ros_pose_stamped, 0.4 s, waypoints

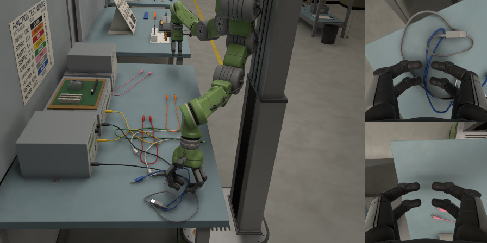R 250 -544 94, 0 0 -100, -1 100 0, 20, tips 18 -18 131, 18 18 130, -18 18 130, -18 -18 130. L 265 548 29, 7 19 -98, 92 -40 -1, 16, tips 18 16 130, 18 -16 130, -18 -16 130, -18 15 131. Base. Camera 354 1445 781, -7 -87 -49, -100 5 5
right_pose: {position: {x: 0.2499, y: -0.5439, z: 0.0944}, orientation: {x: 0.004, y: -1.000, z: 0.000, w: 0.002}}
right_gripper: {position: 0.0199}
right_thumb: {thumb_x: 0.0184, thumb_y: -0.0180, thumb_z: 0.1307}
right_index: {index_x: 0.0184, index_y: 0.0179, index_z: 0.1302}
right_middle: {middle_x: -0.0184, middle_y: 0.0179, middle_z: 0.1302}
right_ring: {ring_x: -0.0184, ring_y: -0.0179, ring_z: 0.1303}
left_pose: {position: {x: 0.2651, y: 0.5480, z: 0.0294}, orientation: {x: -0.832, y: -0.545, z: -0.082, w: 0.059}}
left_gripper: {position: 0.0155}
left_thumb: {thumb_x: 0.0184, thumb_y: 0.0160, thumb_z: 0.1302}
left_index: {index_x: 0.0184, index_y: -0.0155, index_z: 0.1304}
left_middle: {middle_x: -0.0184, middle_y: -0.0156, middle_z: 0.1304}
left_ring: {ring_x: -0.0184, ring_y: 0.0152, ring_z: 0.1308}
base: {forward: 0.0000, left: 0.0000, turn_left: 0.000}

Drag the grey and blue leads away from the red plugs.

right_pose: {position: {x: 0.2499, y: -0.5441, z: 0.0943}, orientation: {x: 0.004, y: -1.000, z: 0.000, w: 0.001}}
right_gripper: {position: 0.0205}
right_thumb: {thumb_x: 0.0184, thumb_y: -0.0179, thumb_z: 0.1307}
right_index: {index_x: 0.0184, index_y: 0.0181, index_z: 0.1298}
right_middle: {middle_x: -0.0184, middle_y: 0.0181, middle_z: 0.1298}
right_ring: {ring_x: -0.0184, ring_y: -0.0182, ring_z: 0.1298}
left_pose: {position: {x: 0.2677, y: 0.5484, z: -0.0011}, orientation: {x: -0.849, y: -0.520, z: -0.081, w: 0.055}}
left_gripper: {position: 0.0160}
left_thumb: {thumb_x: 0.0184, thumb_y: 0.0162, thumb_z: 0.1303}
left_index: {index_x: 0.0184, index_y: -0.0163, index_z: 0.1309}
left_middle: {middle_x: -0.0184, middle_y: -0.0164, middle_z: 0.1306}
left_ring: {ring_x: -0.0184, ring_y: 0.0157, ring_z: 0.1310}
base: {forward: 0.0000, left: 0.0001, turn_left: 0.000}
